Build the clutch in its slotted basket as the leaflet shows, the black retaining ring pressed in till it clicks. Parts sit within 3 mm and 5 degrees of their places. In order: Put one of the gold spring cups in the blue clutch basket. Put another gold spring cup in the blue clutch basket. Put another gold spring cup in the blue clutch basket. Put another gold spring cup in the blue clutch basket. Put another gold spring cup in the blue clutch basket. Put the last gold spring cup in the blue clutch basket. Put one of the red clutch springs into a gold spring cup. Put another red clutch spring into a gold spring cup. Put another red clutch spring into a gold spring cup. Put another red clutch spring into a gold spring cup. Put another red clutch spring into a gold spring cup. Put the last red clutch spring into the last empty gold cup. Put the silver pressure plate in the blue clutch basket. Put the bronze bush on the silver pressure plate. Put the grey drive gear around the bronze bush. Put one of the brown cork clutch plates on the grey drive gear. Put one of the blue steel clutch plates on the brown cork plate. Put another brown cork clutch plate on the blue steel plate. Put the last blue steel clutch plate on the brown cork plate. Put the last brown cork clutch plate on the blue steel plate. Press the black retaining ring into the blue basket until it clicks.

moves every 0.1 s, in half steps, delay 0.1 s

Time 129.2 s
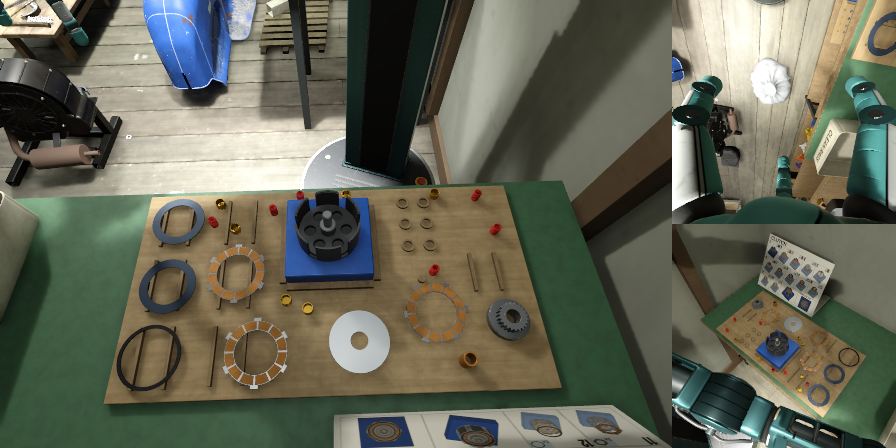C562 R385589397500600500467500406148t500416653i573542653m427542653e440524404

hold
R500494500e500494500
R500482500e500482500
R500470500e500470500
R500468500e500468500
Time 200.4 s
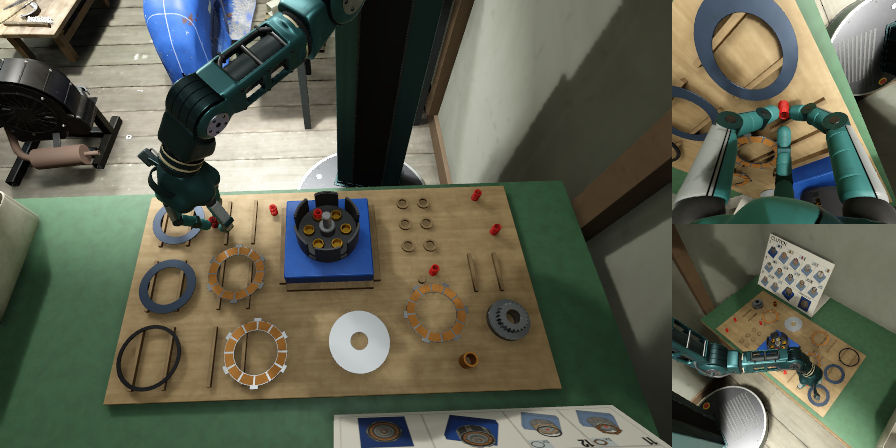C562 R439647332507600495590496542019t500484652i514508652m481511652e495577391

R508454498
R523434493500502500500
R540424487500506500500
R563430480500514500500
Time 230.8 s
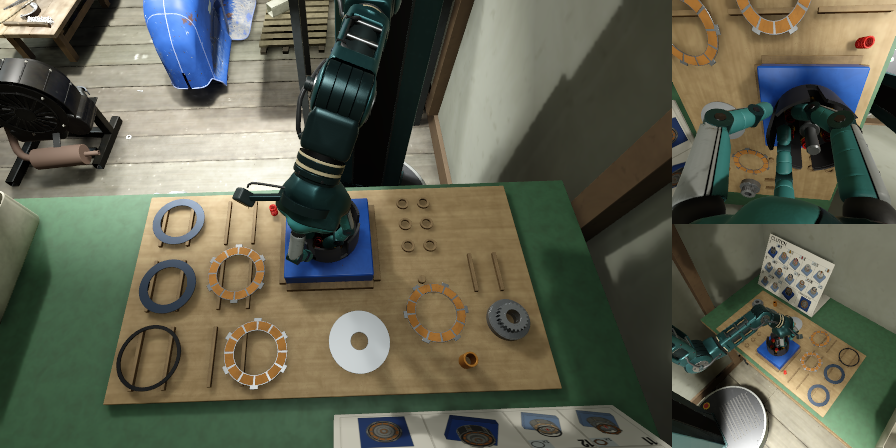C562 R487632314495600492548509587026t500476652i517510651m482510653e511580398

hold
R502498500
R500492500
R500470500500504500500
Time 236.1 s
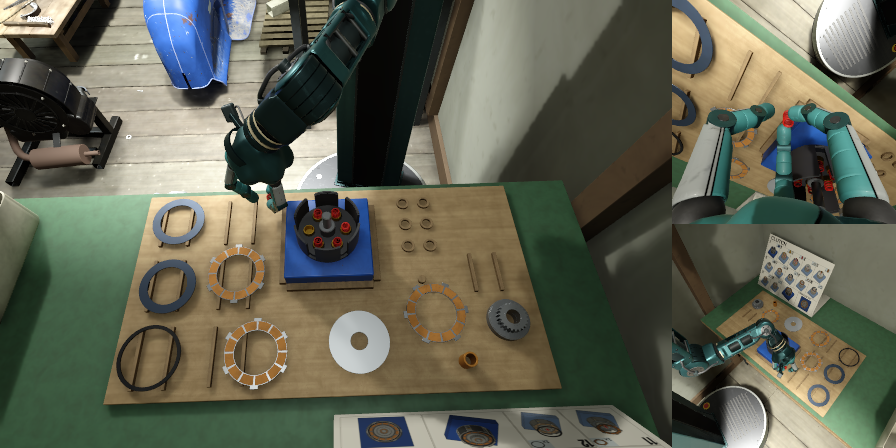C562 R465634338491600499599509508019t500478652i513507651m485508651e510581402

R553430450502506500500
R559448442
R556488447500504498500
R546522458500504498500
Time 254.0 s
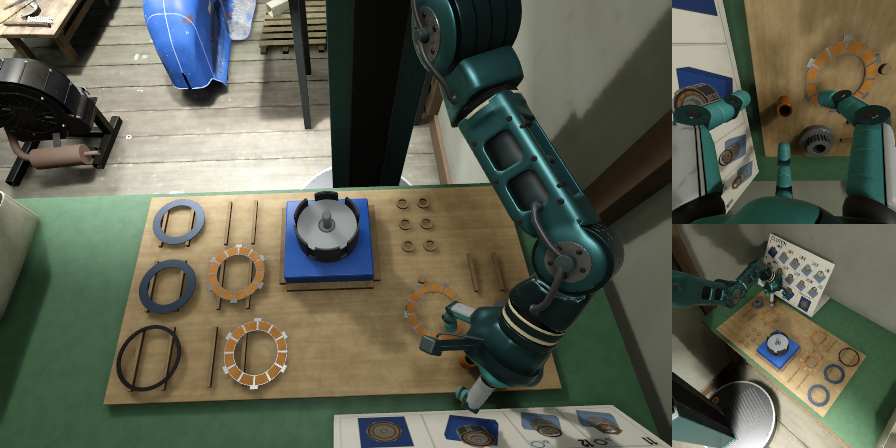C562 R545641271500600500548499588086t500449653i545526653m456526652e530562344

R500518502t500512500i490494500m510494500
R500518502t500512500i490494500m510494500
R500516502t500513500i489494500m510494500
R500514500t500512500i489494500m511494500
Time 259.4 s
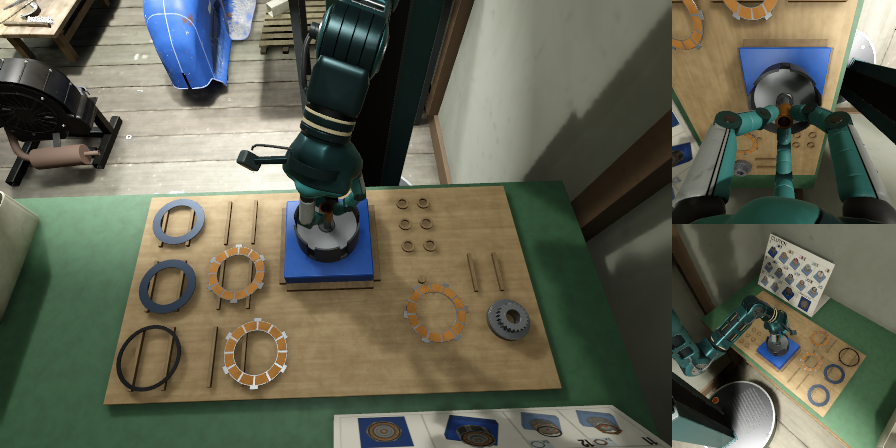C562 R491621322499600499548501588017t500484652i514508652m485509652e510581401

R498512500
R500512500m510493494
R500512500
R500512500
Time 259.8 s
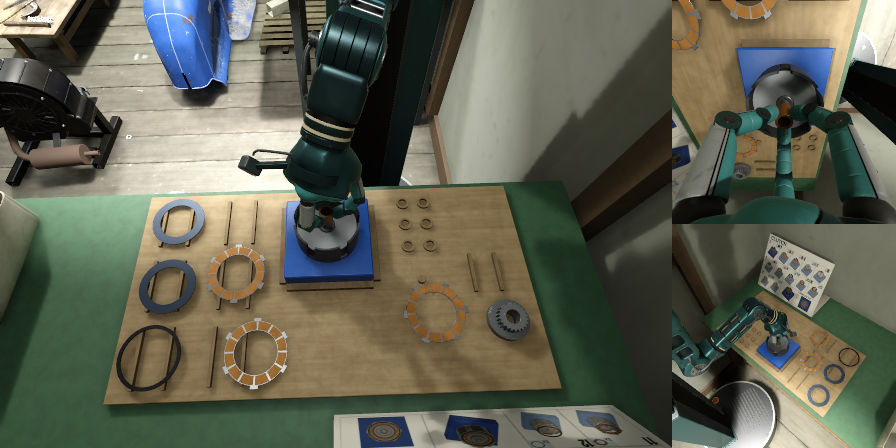C562 R491623322499600499548501588017t500484652i514508652m485509652e511581402

R500512500
R500510500
R500510500
R500510500
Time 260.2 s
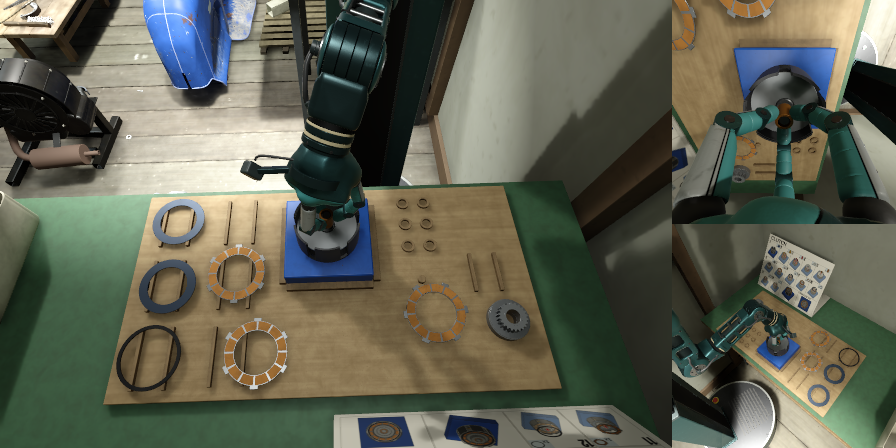C562 R491626322499600499548501588016t500484652i514508652m485509652e511581402

R500510500
R500506500
hold
hold
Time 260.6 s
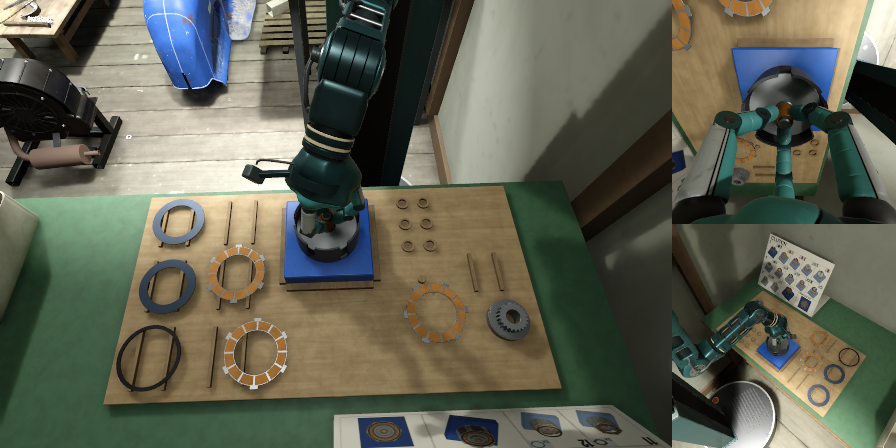C562 R491627322499600499548501588016t500484652i514508652m485509652e511581402

R500500500t500505498i495496497m505496497
Rt500501500i499500500m501500500
Rt500499500i501500500m499500500
Rt500498500i501501500m499501500
Ri502501500m498501500
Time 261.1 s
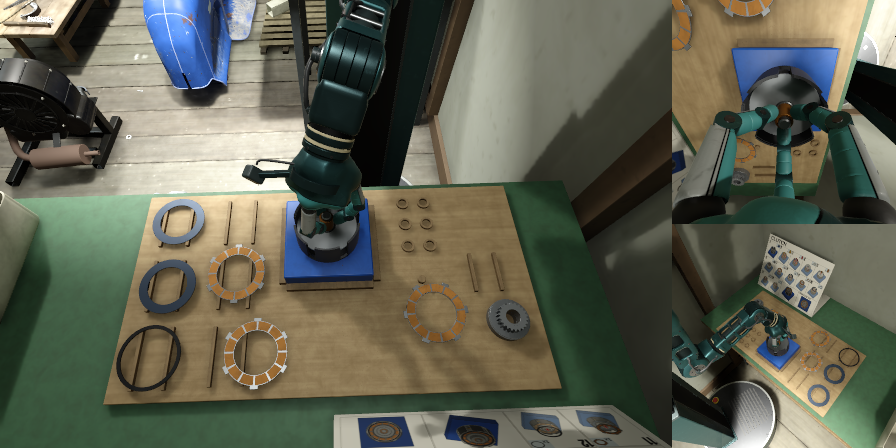C562 R491627322499600499548501588019t500483652i516509652m484509652e511581402

Rt500498500i502501500m498501500
Rt500492500i507504500m493504500
Rt500486500i511507500m488507500
Rt500484500i513508500m487507500
hold
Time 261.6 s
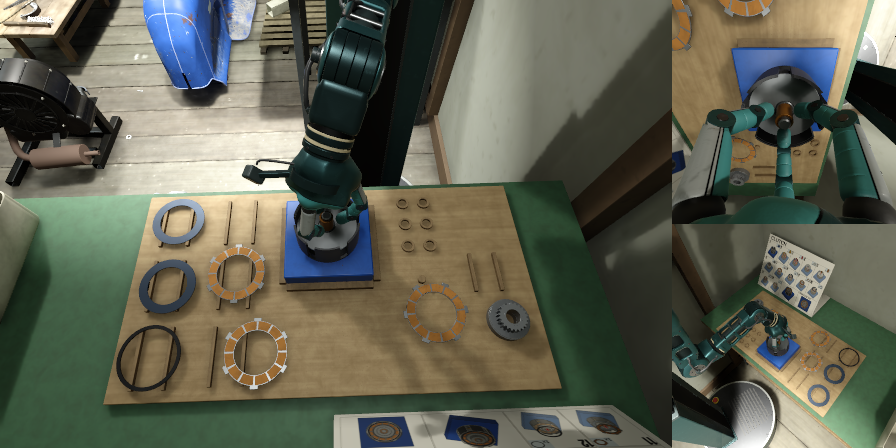C562 R491628322499600499548501588034t500475652i521512652m478513652e511581402

hold
hold
hold
hold
R500488500
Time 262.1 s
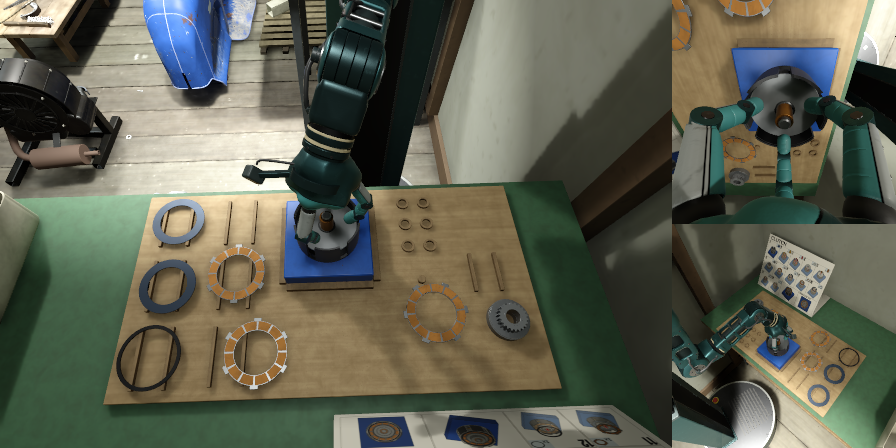C562 R491628322499600499548501588056t500464652i531518652m469518652e511581402

R500462500
R513448493
R541454481
R567474469
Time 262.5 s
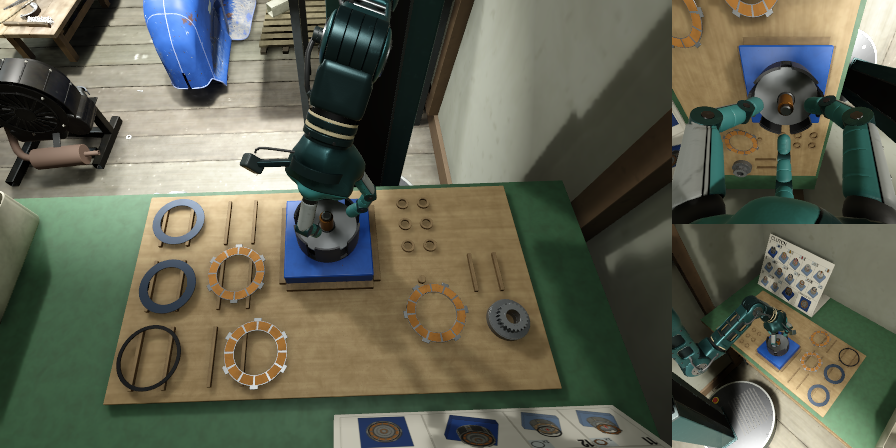C562 R493620321499600499548501588056t500464652i531518652m469518652e510581401

R584500462
R589520459
R591528456
R589528459
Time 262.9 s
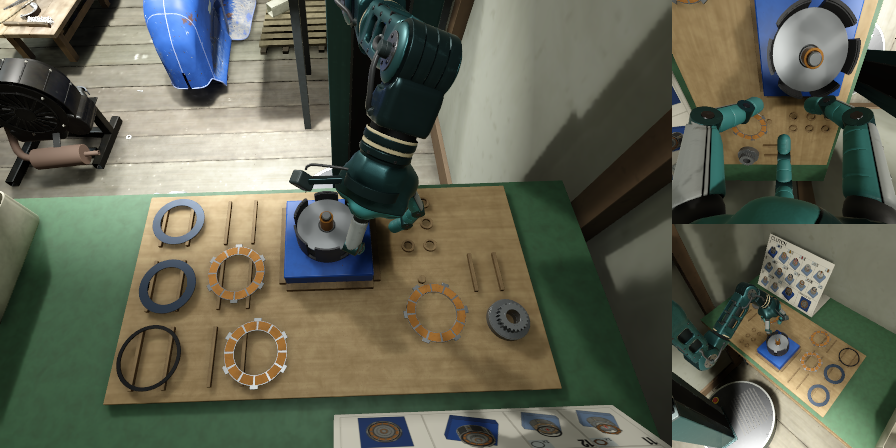C562 R510621313499600499548501588056t500464652i531518652m469518652e510581393

R589526459500500498500
R589526459
R589526459
R589528459
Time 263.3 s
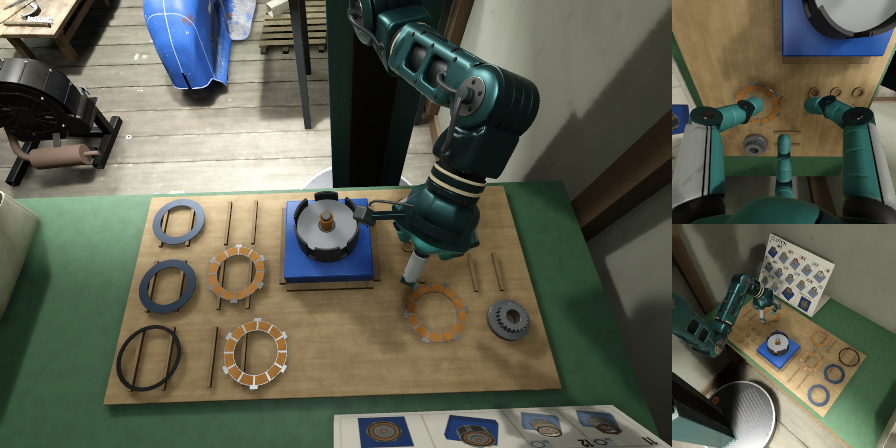C562 R529626304499600499548501588056t500464652i531518652m469518652e514580382

R591526458502500498500
R589526459
R589526459
R585528459
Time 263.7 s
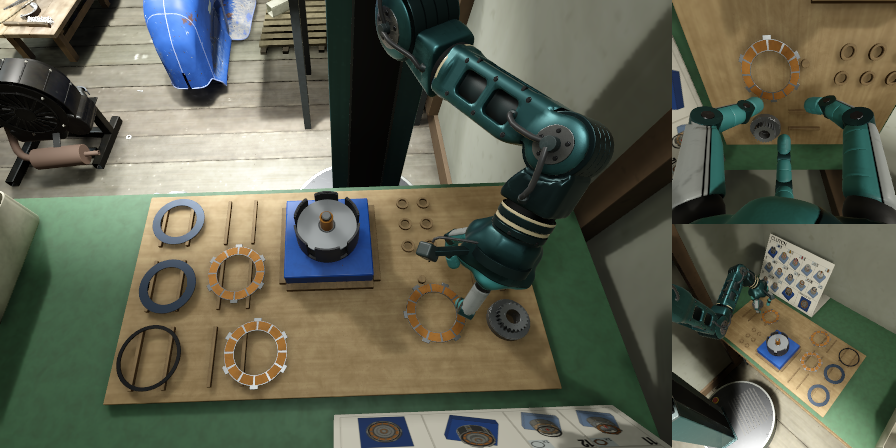C562 R547632295499600500548500588056t500464652i531518652m469518652e523577370

R578526463
R563524470
R547524480
R528518488
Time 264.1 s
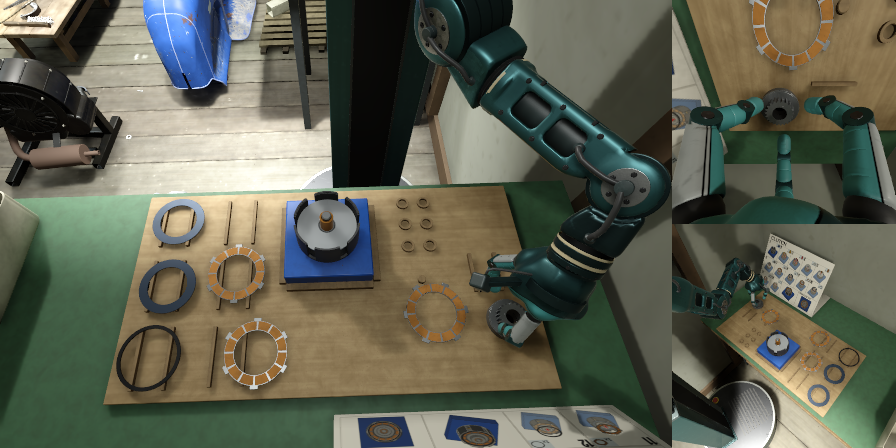C562 R563637288500600500548500588056t500464652i531518652m469518652e534569358

hold
hold
hold
hold
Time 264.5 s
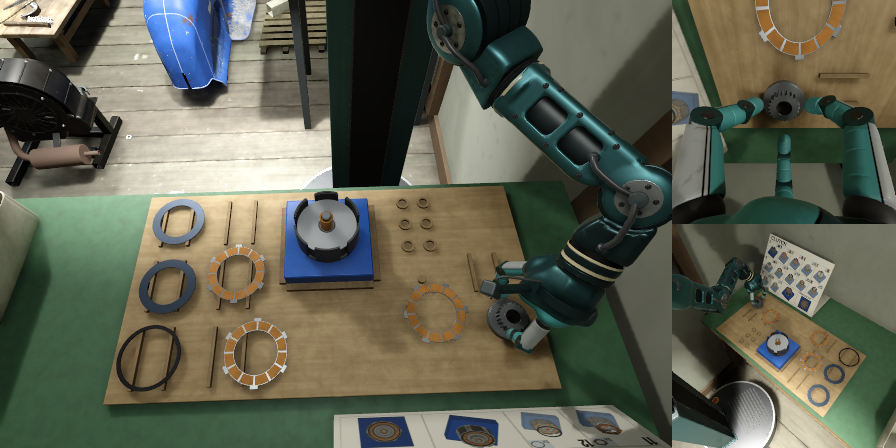C562 R565639287500600500548500588056t500464652i531518652m469518652e537567355

R500512500
R502524500
R502528498
R500526498
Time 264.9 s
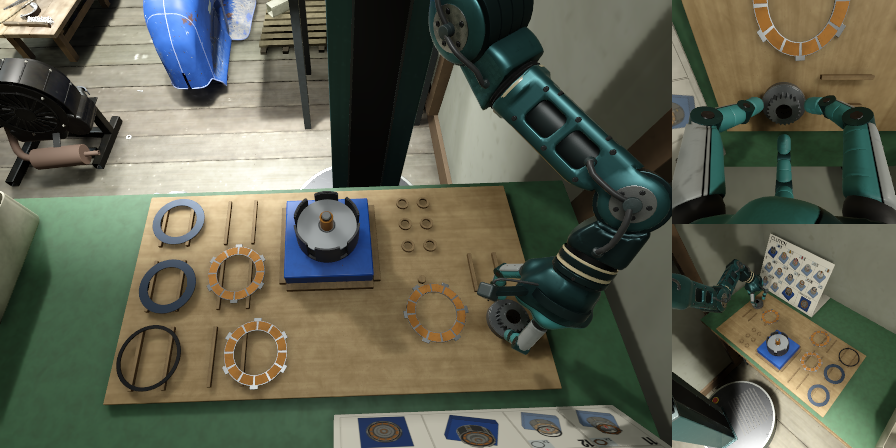C562 R565642287500600500548500588056t500464652i531518652m469518652e537566355

R498522500
R500516502
R500510502
hold
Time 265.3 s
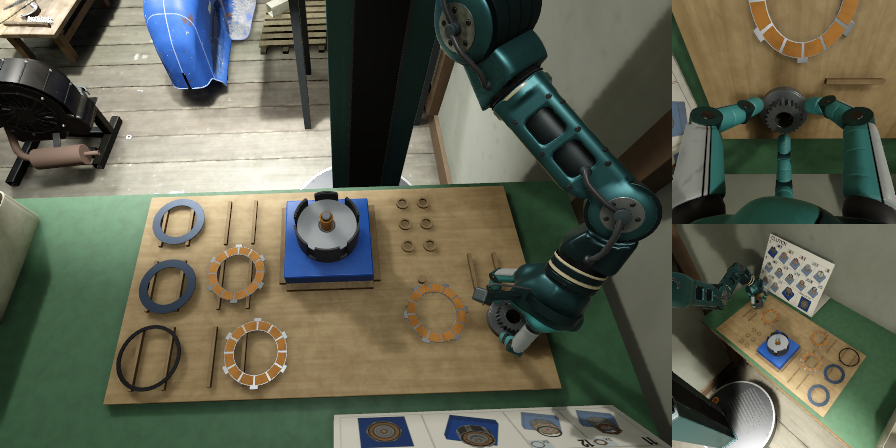C562 R565646287500600500548500588056t500464652i531518652m469518652e538565353

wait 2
Rt500505500i496497500m504498500
Rt500511500i491495500m509495500
Rt500511500i490494500m510494500
Rt500503499i496498499m504498499
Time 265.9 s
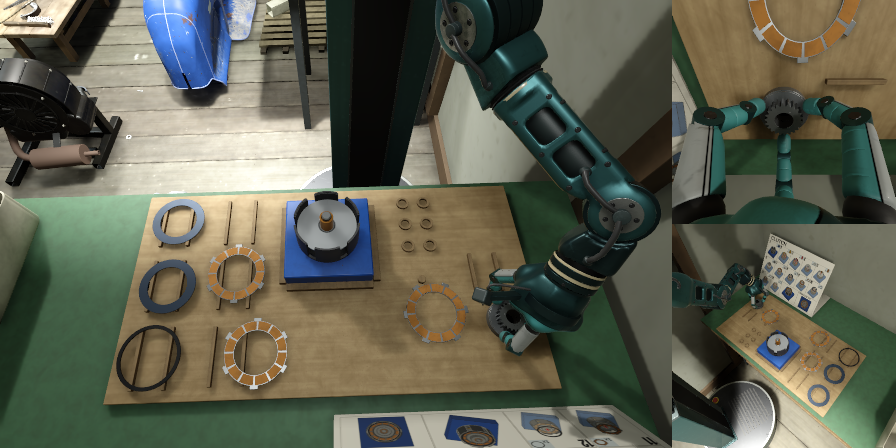C562 R565647287500600500548500588048t500468652i528516652m472516652e539565353

Rt500508496i489494495m510494495
Rt500515493i481489490m519489490
Rt500519492i477487488m523487488
Rm522487489
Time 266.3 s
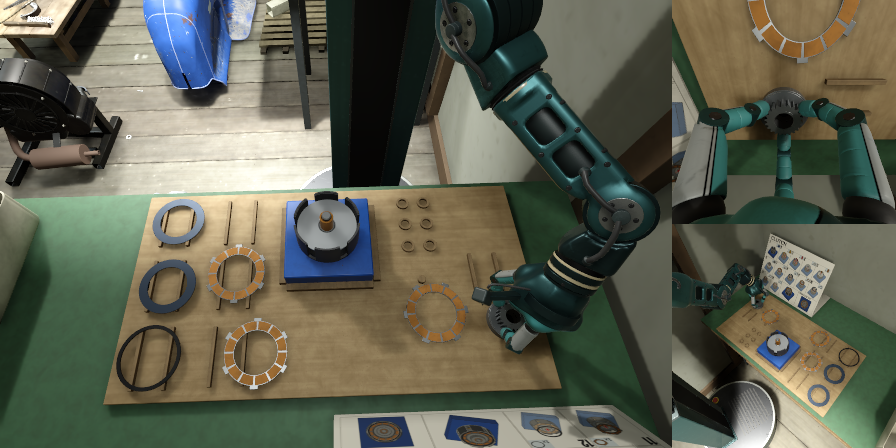C562 R565647287500600500548500588039t500472652i524514652m476514651e539565353

hold
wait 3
R498486500
R493468504
R476452511
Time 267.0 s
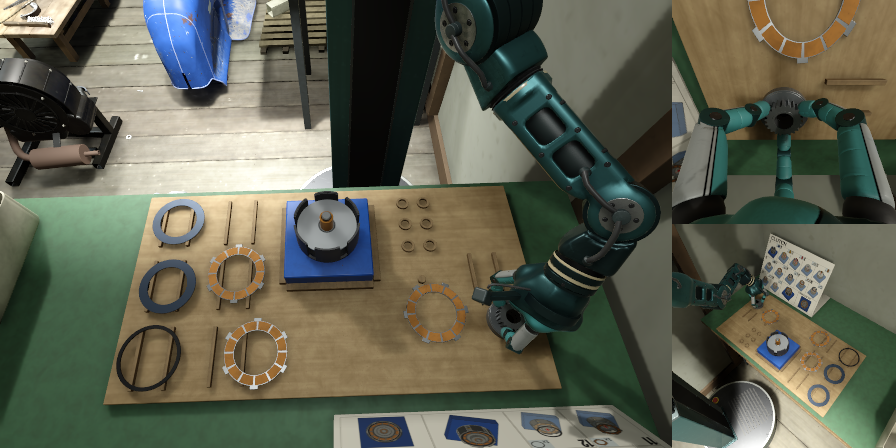C562 R565646287500600500548500588039t500472652i524514651m476514651e538565353

R454446522500498500500
R429448533
R418456540500498500500
R413462541500496500500
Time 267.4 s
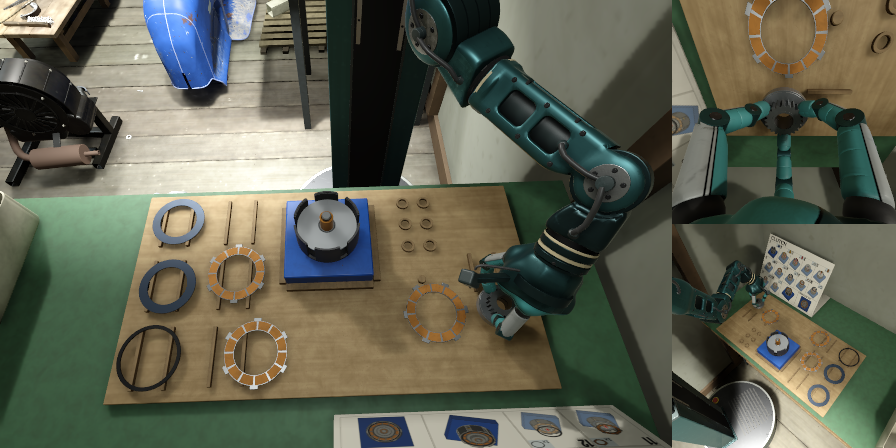C562 R556637291500600500547500588039t500472652i524514651m476514651e530572362

R410464540
R412464539500496500500
R413464541500496500500
R413464541500496500500
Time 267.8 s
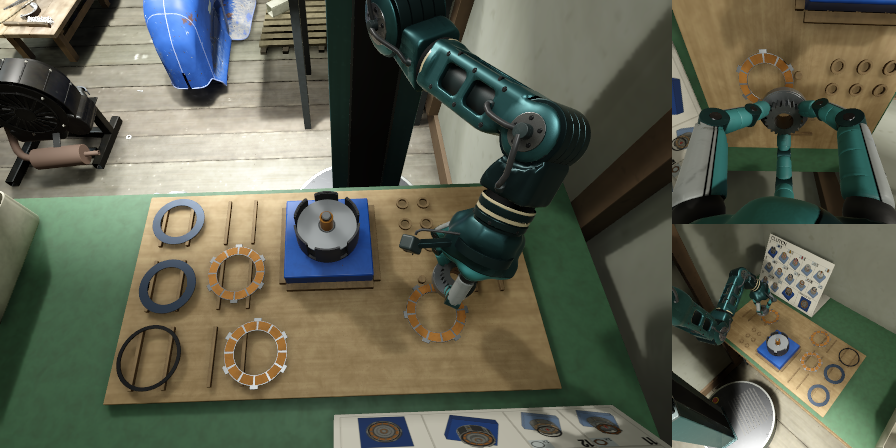C562 R538629300500600500545500589039t500472652i524514651m476514651e518579375

R413464541500496500500
R412464539
R410466540500496502500
R411466541500496502500
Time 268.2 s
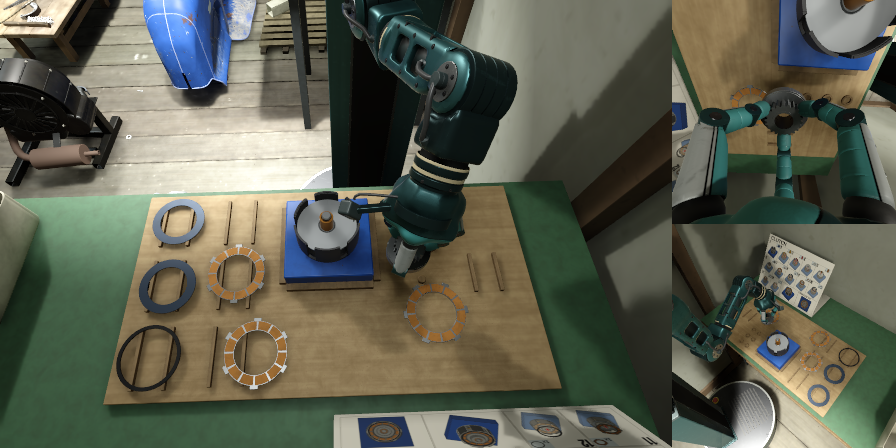C562 R520622309501600500543500590039t500472652i524514651m476514651e511581387

R411466541
R415470541500498500500
R420478537
R437492530
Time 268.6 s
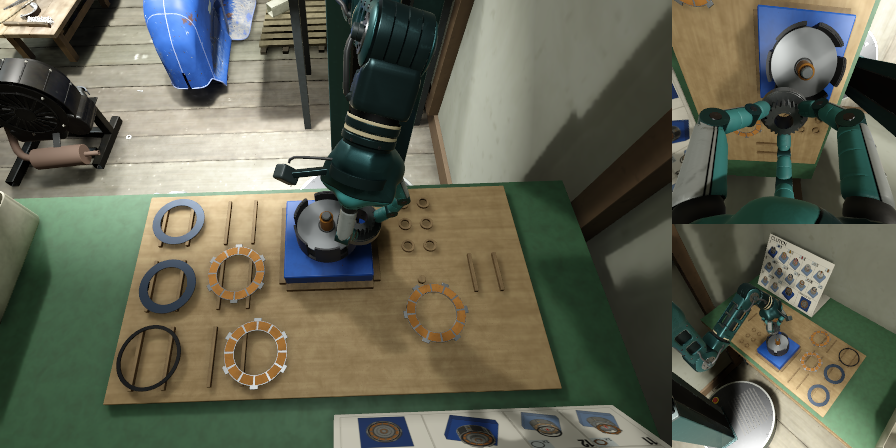C562 R502616317501600500541500591039t500472652i524514651m476514651e509581396

R457508519
R478512511
R491508504
R498500500500500502500
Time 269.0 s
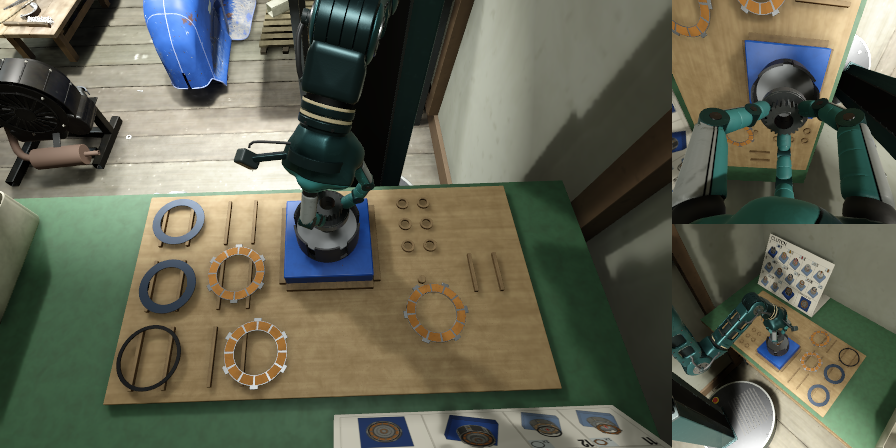C562 R492616322501600500540500592039t500472652i524514651m476514651e510581399

hold
hold
R500500502
R500506500500498498500
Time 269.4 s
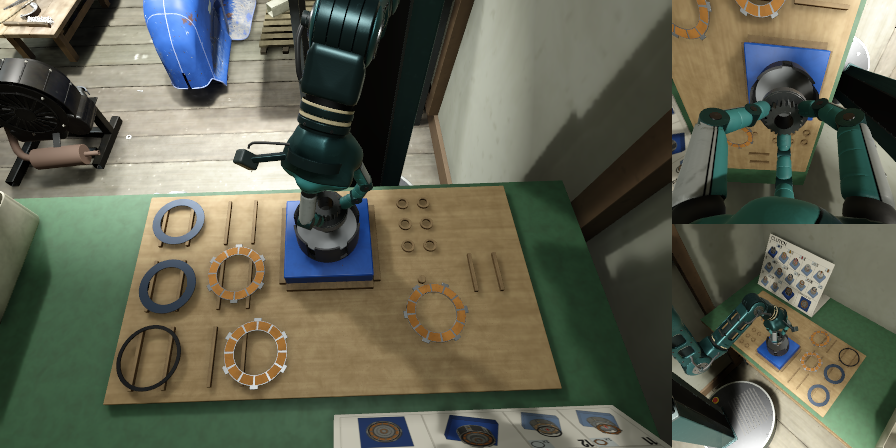C562 R491617322500600500540500592039t500472652i524514651m476514651e510581400

R500510500i479486489m521486489
R498510500i479486489m521486489
R500510502i479486489m521486489
R500508502i479486489m521486489
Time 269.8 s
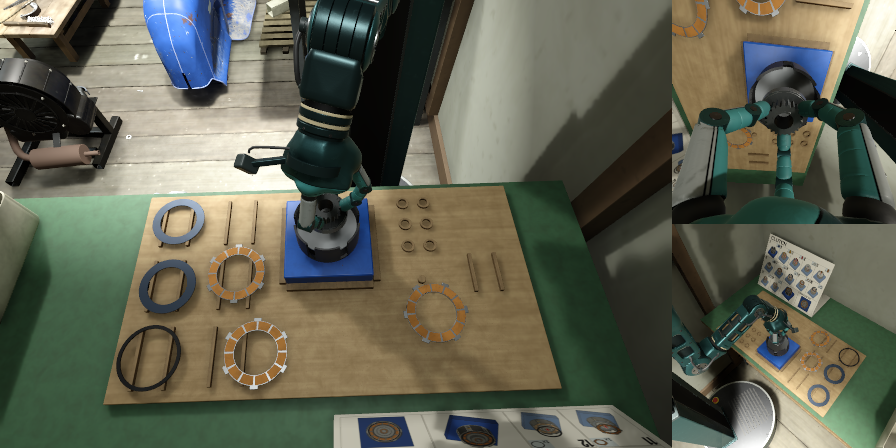C562 R491619322501600500539500592039t500472652i524514651m476514651e511581400

R500506500i479486489m521486489
R500506500i479486489m521486489
R500508500i479486489m521486489
R500508500i479486489m521486489
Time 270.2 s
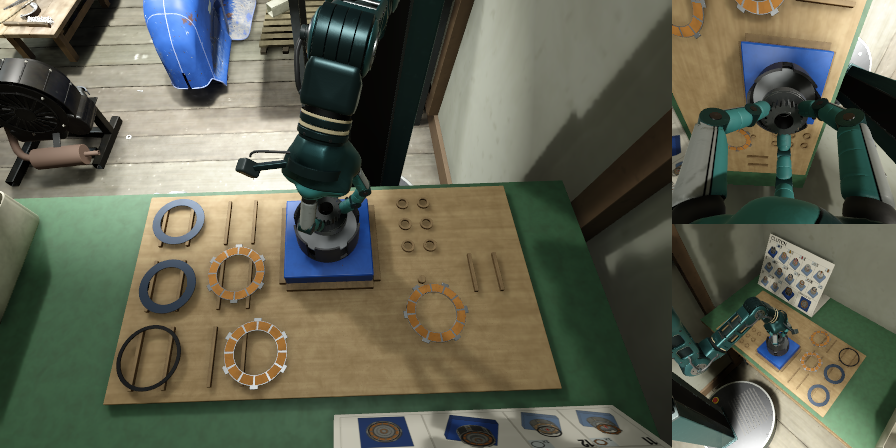C562 R491621322501600500539500592039t500472652i524514651m476514651e511581401

R500508500i479486489m521486489
R500510500i479486489m521486489
R500510502i479486489m521486489
R500510502i479486489m521486489
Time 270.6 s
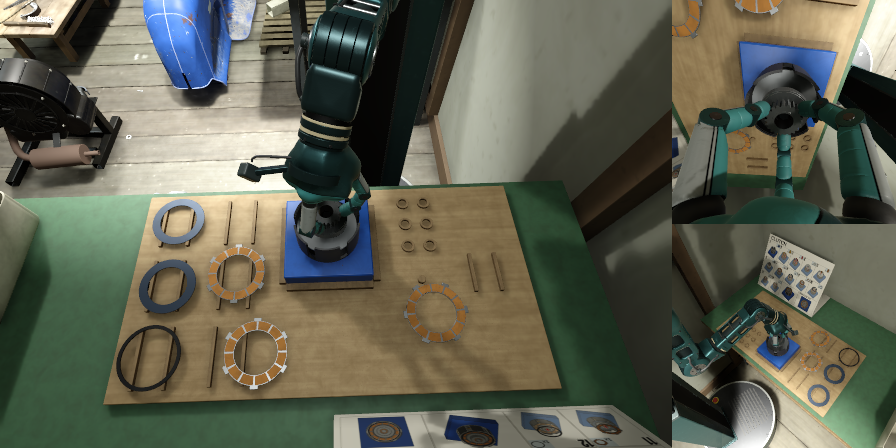C562 R491623322501600500539500592039t500472652i524514651m476514651e511581401

R500510500i479486489m521486489
R500510500i479486489m521486489
R500508500i479486489m521486489
R500506502i479486489m521486489
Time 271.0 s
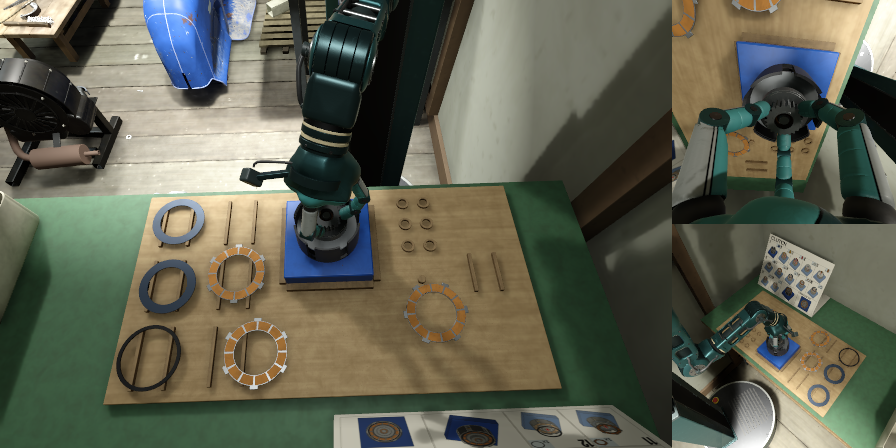C562 R491626322501600500539500592039t500472652i524514651m476514651e511581402

R500504500i479486489m521486489
R500502500i479486489m521486489
Ri479486489m521486489
Ri479486489m521486489
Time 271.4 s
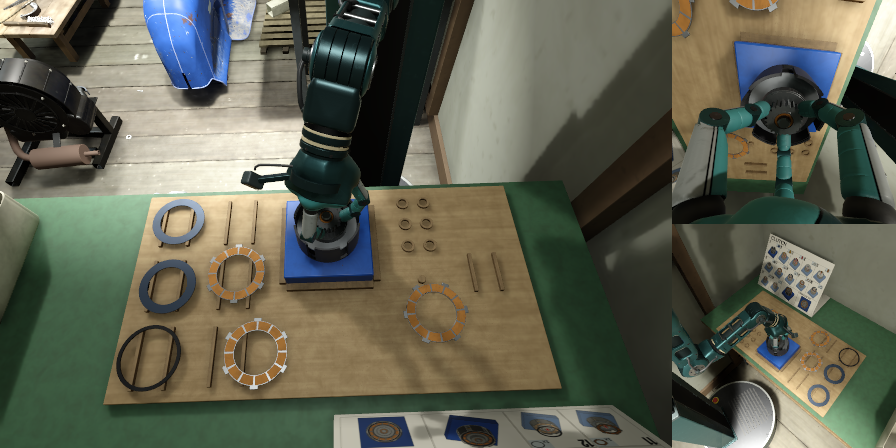C562 R491627322501600500539500592039t500472652i524514651m476514651e511581402

Ri479486489m521486489
R500500500t500516494i481487490m519487491
Rt500507498i491494497m509494497
Rt500499500i500500501m500500501
Rt500499500i501501500m499500500
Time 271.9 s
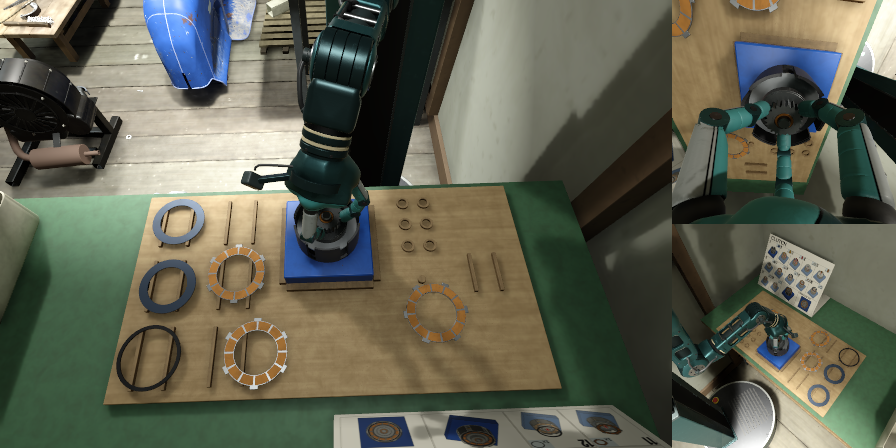C562 R491627322500600500539500592040t500472652i524514652m475514652e511581402

Rt500498500i501501500m499501500
Ri502501499m499501499
Rt500497499i503502499m497502499
Rt500490500i510506500m491505500
Rt500485501i514508501m487508501
Rt500481501i516509501m484509501
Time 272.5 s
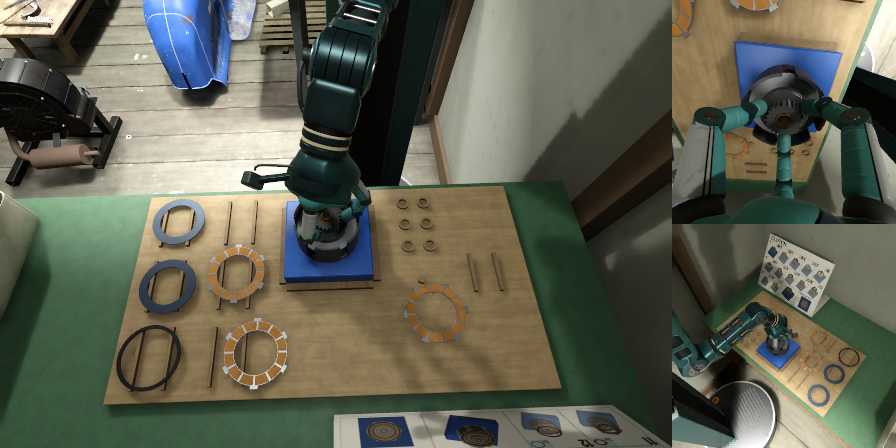C562 R491627322501600500539500592050t500467652i529517651m471517651e511581402

Rt500482500i516509500m484509500
Rt500486500i512507500
Rt500484500i514508500m486508500
Rt500481500i517510500m484509500
Rt500479500i519511500m482510500
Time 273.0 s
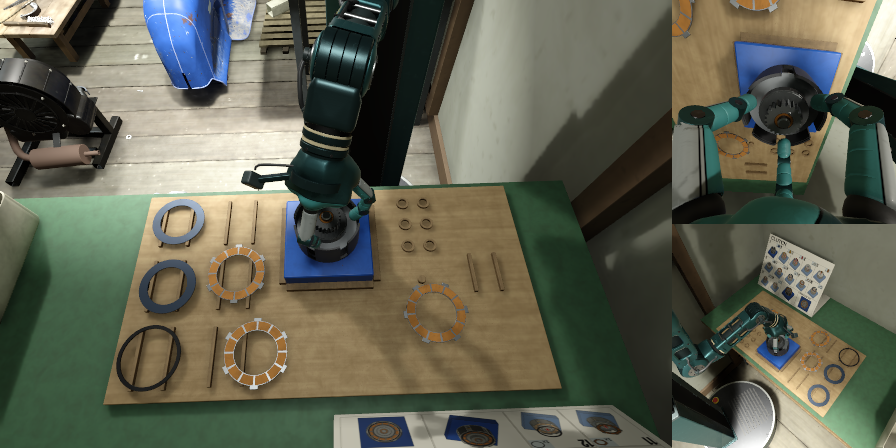C562 R491627322500600500539500592072t500455652i538522652m462522652e511581403

Rt500477500i521512499m480512499
Rt500474500i524514499m477513499
Rt500472499i526515498m475514498
Rt500470499i528516498m473516498
Rt500467498i531518497m471517497
Rt500465498i533519496m468518497
Rt500463497i535520495m466520496
Rt500461496i537522494m464521495
Rt500458495i540523493m462522494
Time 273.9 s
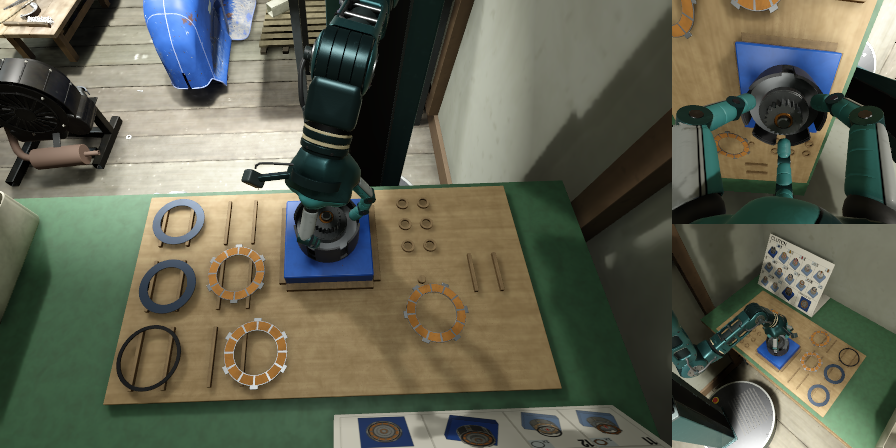C562 R491627322500600499540501592073t500454651i538522652m462522652e511581403

Rt500456495i542524493m460523493
Rt500455494i544525491m457525492
Rt500454494i546527490m455526491
Rt500453492i548528488m453527489
Rt500452493m452528488
hold
Rt500452493
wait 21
R500500498
R505482495
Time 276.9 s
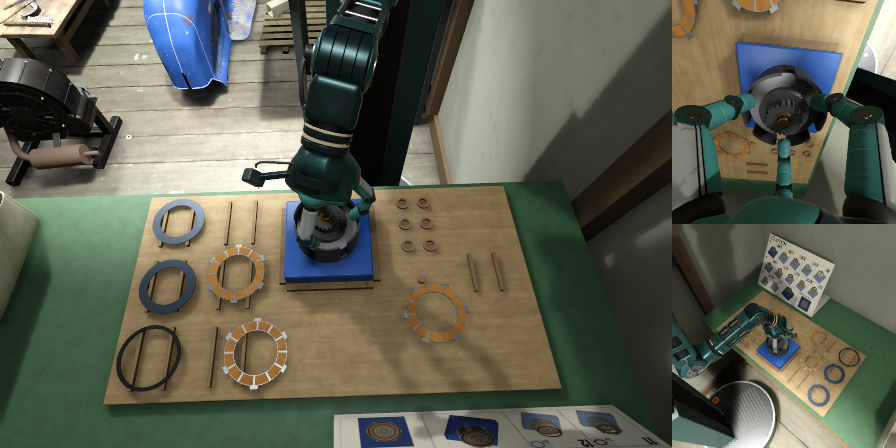C562 R491627323500600498540502592073t500453651i538522652m462522652e511581404

R510460492
R531458481t500478497i536521491m476514494
R555466462t500523505i484491505m520489506
R575486447t500532507i470483510m530483509
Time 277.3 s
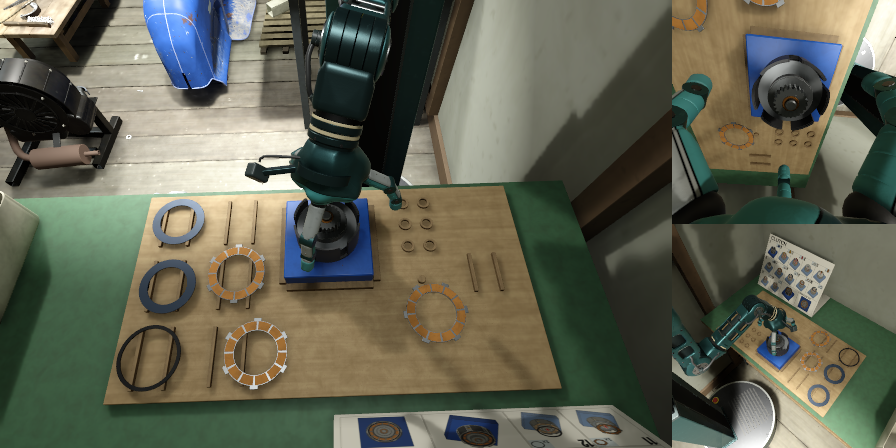C562 R496620319500600499539501592148t500412647i583548643m420546644e510581400

R580506444t500525503i471483508m525485506
R582520444500502500500t500513500i483490503m514492502
R582526444t500506500
R580526444500502500500
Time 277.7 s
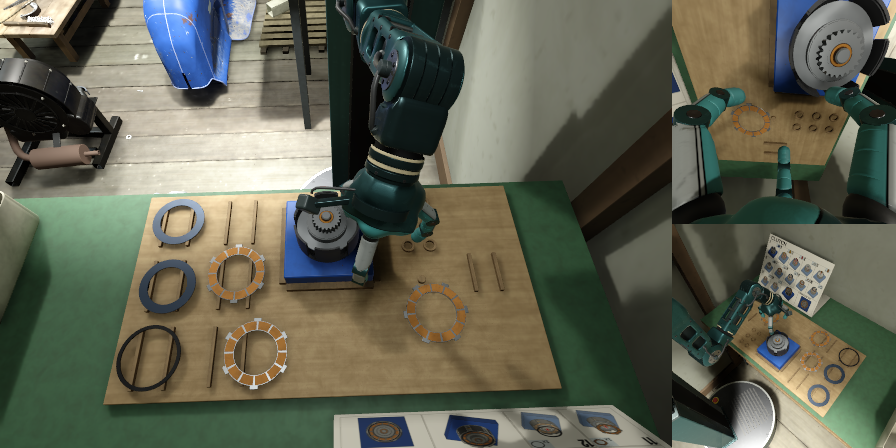C562 R512622308500600500540500592101t500443652i552530652m449530652e510581389

R580528444500504500500
R577534447
R573544450t500499500
R559554459
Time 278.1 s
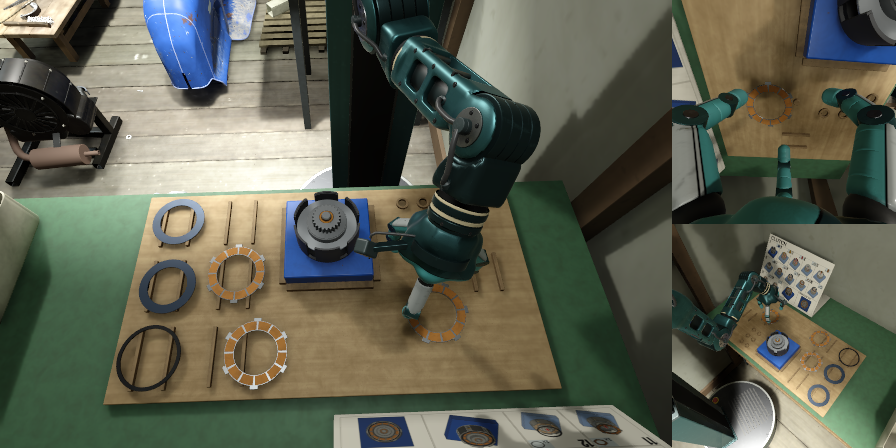C562 R528628296499600500542500591097t500444653i550529653m450529652e515579376

R543562470498502498500t500499500
R525560484
R511548494
R504528499
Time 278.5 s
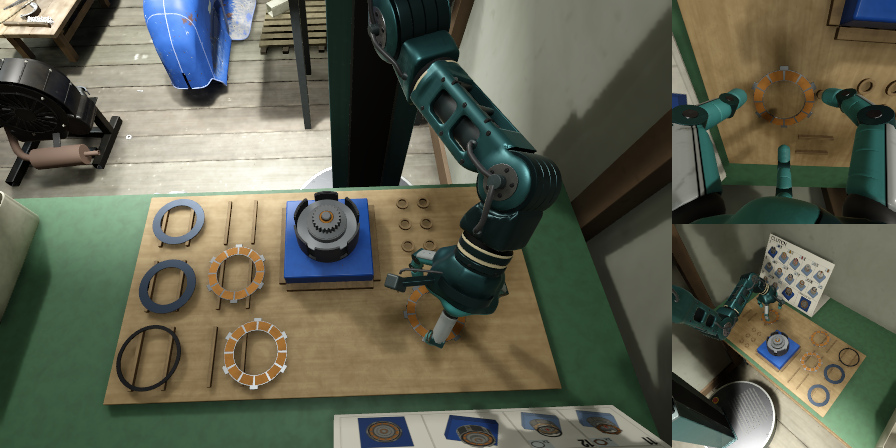C562 R536641291500600500543500590098t500443653i550529653m450529652e520576368

R500512500500500500500
hold
hold
R498510500
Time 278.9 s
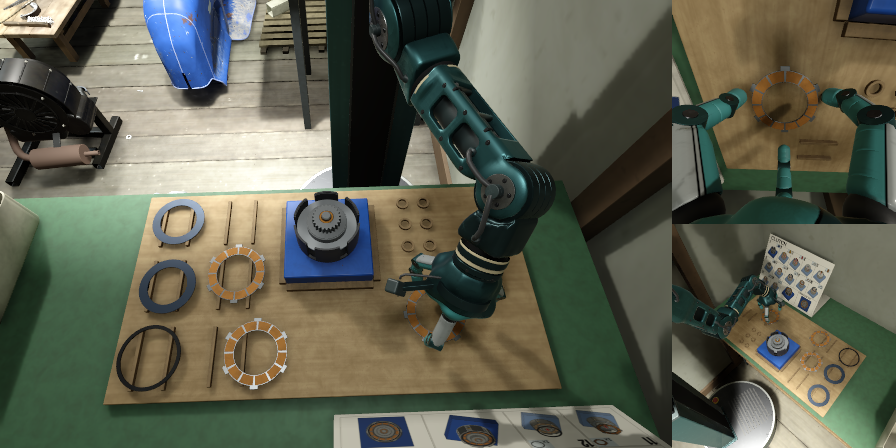C562 R537643290500600500543500590098t500443653i550529653m450529652e520576367

R498522500502500500500
R498526500
R498526500
R500522500
